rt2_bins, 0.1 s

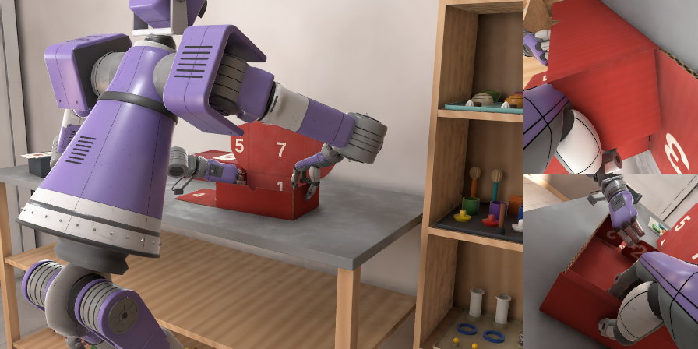R 523 -104 55, 0 12 -99, -4 99 12, 7, tips 15 37 124, 24 59 124, 6 60 124, -10 41 63. L 540 144 53, 92 13 -38, -14 99 0, 0, tips 18 -38 107, 19 -51 109, 7 -45 62, -11 -43 56. Base. Camera -741 -844 433, 80 56 -21, 58 -82 1

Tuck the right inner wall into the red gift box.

0 128 128 124 128 128 128 255 128 128 128 128 128 128 128 128 128 128 128 128 128 128 128 128 128 128 255 128 128 128 128 128 128 128 128 128 128 128 128 128 128 128
